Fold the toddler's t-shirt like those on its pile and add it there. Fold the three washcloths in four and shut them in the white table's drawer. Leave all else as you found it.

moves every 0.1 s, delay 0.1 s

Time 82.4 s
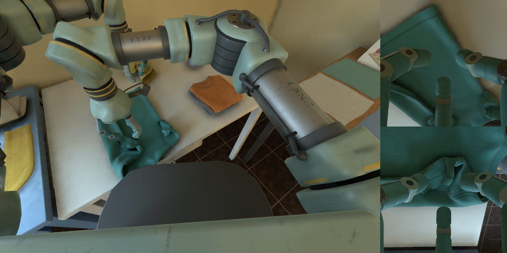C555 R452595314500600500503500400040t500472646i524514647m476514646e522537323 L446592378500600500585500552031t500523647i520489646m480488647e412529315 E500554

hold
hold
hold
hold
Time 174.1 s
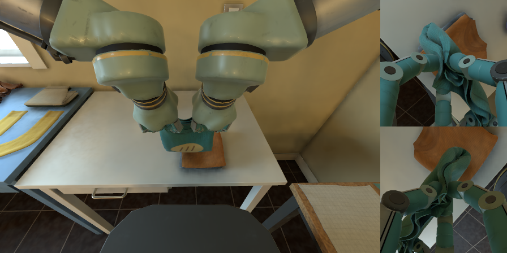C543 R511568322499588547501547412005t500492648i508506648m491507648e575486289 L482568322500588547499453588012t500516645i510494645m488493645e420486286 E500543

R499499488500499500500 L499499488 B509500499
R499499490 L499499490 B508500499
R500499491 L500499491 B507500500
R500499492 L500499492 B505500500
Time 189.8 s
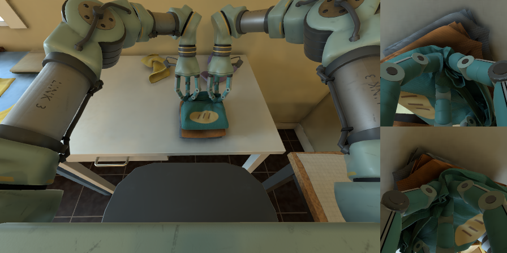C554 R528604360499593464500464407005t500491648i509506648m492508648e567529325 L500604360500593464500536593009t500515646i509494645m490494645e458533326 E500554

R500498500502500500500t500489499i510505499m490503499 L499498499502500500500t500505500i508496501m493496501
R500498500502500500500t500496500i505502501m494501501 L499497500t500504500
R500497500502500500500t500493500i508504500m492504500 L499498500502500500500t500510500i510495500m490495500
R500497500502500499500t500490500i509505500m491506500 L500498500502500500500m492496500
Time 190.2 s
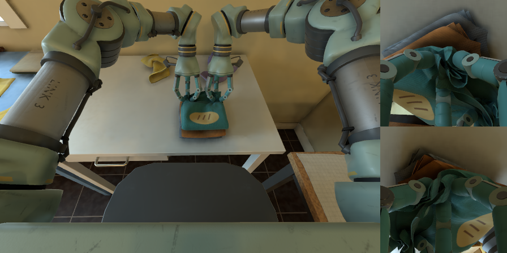C554 R528604361499594466500466406022t500480646i516509646m484509646e568528325 L500604361500594466500534594024t500520646i517490646m483490646e457532326 E500554

R500497501503500499500m492505500 L500498500503500500500
R499498501503500500500t500495500 L499497500503500500500
R499498501503500500500 L499497501503500500500
R499498501503500500500 L499497501503500500500
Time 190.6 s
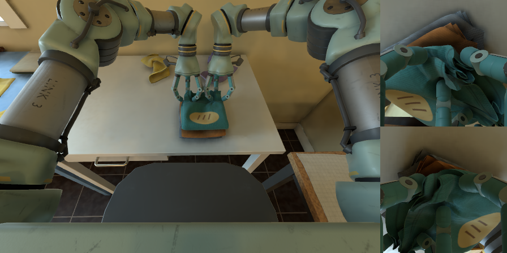C554 R528603362500595469500469405041t500471646i524514646m476514646e568527325 L500604361500595468500532595041t500529646i525486646m476486646e457531326 E500554

R500497502503500500500m499501500 L500498502503500500500
R500497502503500500500 L500498502503500500500m498499500
R500497503503500500500m498501500 L500498502503500500500m498499501
R499498503503500500500 L499498503503500500500
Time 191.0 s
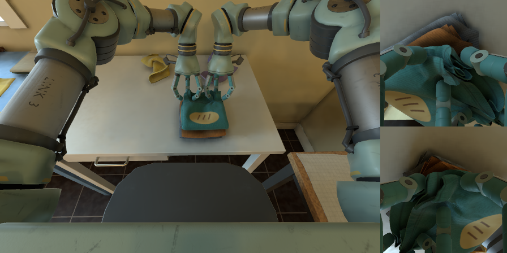C554 R529603363500596472500472404042t500471646i525514646m476514646e569527324 L500603363500596472500528596042t500529646i525486646m476486646e456530326 E500554

R499498504504500500500e496498500 L499498504504500500500
R499498506506500500500 L499498506506500500500
R499498508507500500500 L500498508507500500500
R499498509507500500500 L500498509507500500500
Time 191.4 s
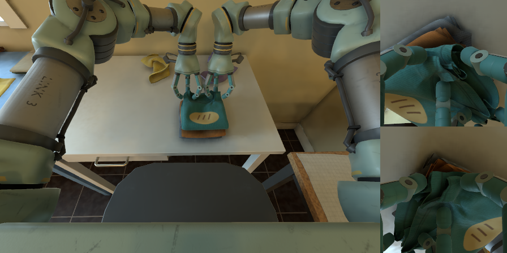C554 R529603365499597476500476403042t500471646i525514646m475515646e569526324 L500603365500597476501524597043t500529646i525486646m475485647e455529326 E500554

R500498511507500499500 L500498510507500500500
R500498511507500499500 L499498511507499500500m499501500
R499498512507500500500m499500500 L499498511507499500500
R499497511507500500500 L499497511507500500500
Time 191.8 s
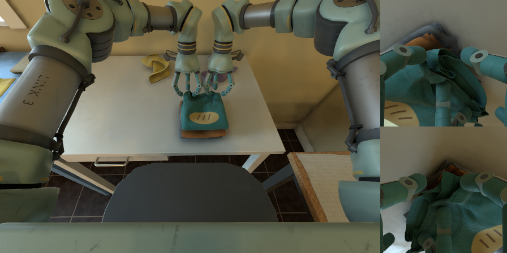C554 R529603369500599484500484401042t500471646i525514646m475515646e570525324 L500603369500599484501516599042t500529646i525486646m475485647e455529326 E500554

R500493511508500500500m499499500 L499493511507500500500
R501488510508500499500 L499488510508500500500
R501482508508501500500 L498481508509500500500m499500499
R502477506508500500500 L497477506508500500500
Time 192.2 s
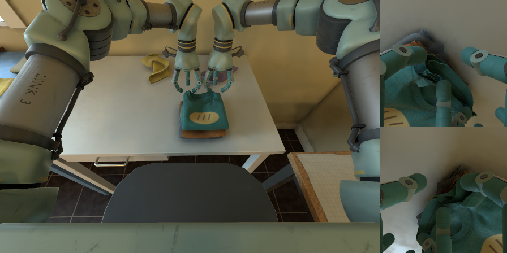C554 R529601374500600493500493400042t500471646i525514646m474514646e570524323 L500601374500600492500508600042t500529646i525486646m475486647e454527325 E500554

R504474502m501500500 L496475501m500500499
R505473498503500500500 L494474498503500500500m501500500
R507472494 L492473494
R508472492 L490472492
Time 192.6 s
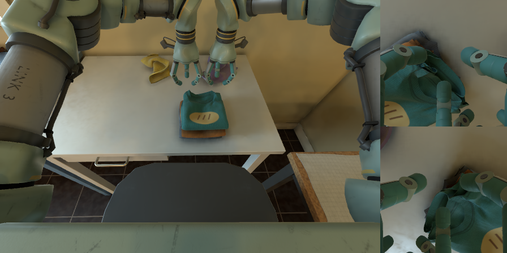C554 R530593376500600500500500400042t500471646i525514646m474514646e573518321 L499594375500600500501500600042t500529646i525486646m474486646e452521324 E500554

R509473491 L490473491
R509475491 L490475491
R507480493 L492480493
R505485495 L494485494
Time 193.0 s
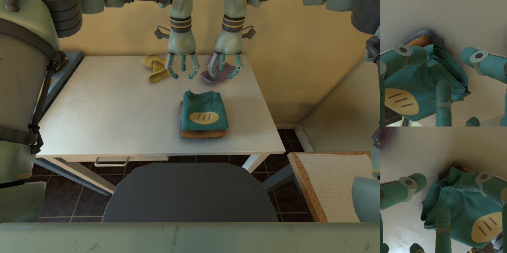C554 R533585373500600500500500400042t500471646i525514646m475514646e576513318 L495585373500600500500500600042t500529646i525486646m475486646e448515322 E500554

hold
R501496498
R500498498
hold
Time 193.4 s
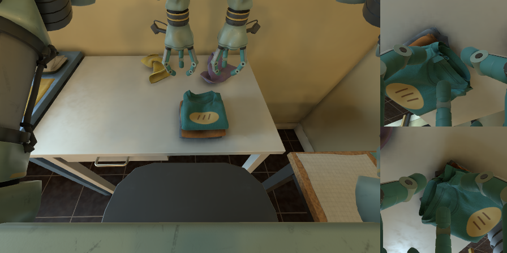C554 R534581372500600500500500400042t500471646i525514646m475514646e577510317 L494581372500600500501500600042t500529646i525486646m475486646e446512321 E500554

hold
hold
hold
L500498499
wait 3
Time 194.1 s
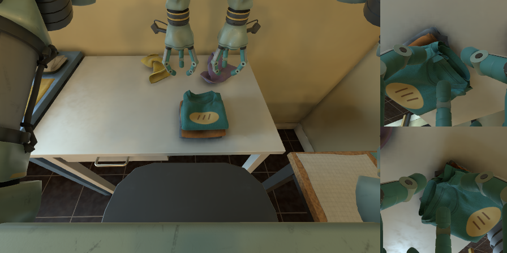C554 R534581372500600500500500400042t500471646i525514646m475514646e577510317 L494581372500600500501500600042t500529646i525486646m475486646e446512321 E500554

R500499497500502500500t500495500i504502500m496503500 L499499497500498500500t500505500i504497500m496497500
R500500496500505500500t500487500i511507500m489507500 L499500496500495500500t500513500i511493500m488493500
R500500494500508500500t500479500i518510500m482511500 L499501494500492500500t500521500i518489500m481489500e501499499
R500501492500511500500t500475500i522513500m478513500 L499501492500489500500t500525500i522487500m477487500
R501502490500514500500t500474500i524514500m476514500 L498502489500486500500t500527500i524486500m476486500
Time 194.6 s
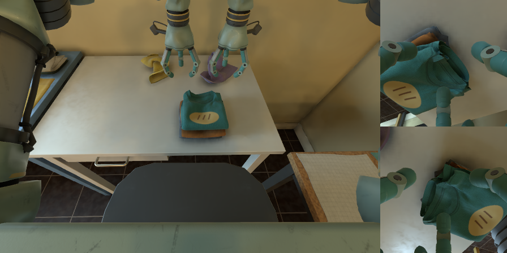C554 R534581371500600500493500400072t500455647i537521647m463522647e578510316 L494581371500600500494500600072t500545647i538478647m462478647e446512320 E500554

R502502488500516500500t500478500i523513500m478513500 L498502488500484500500t500524500i522487500m478488500
R502503487500517500500t500484500 L498503487500483500500
R502503488500517500500 L498503487500483500500
R501503488500517500500 L498502488500483500500
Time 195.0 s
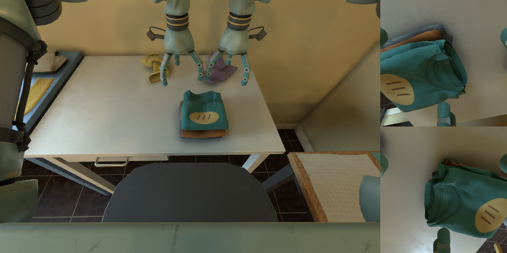C554 R535583368499600500475500403127t500429647i562536647m439536647e581509315 L494583368500600500476500597127t500572647i562464647m438465647e444510319 E500554

R501502488500517500500 L498502488500482500500
R501502487500518500500 L498502488500482500500
R502502487500518500500 L498503487500482500500
R502503487500518500500 L498503487500483500500
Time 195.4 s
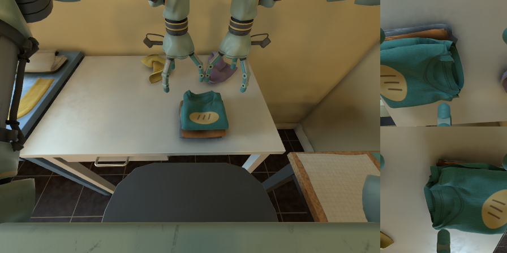C554 R536584364499600500455500411130t500427647i563536647m437536647e583509314 L493584364500600500456500590130t500573647i563464647m437464647e441509319 E500554

R502503488500517500500 L498503488500483500500
R501503488500517500500 L498503488500483500500
R501503488500517500500 L498503488500483500500
R501503488500517500500 L499503488500483500500
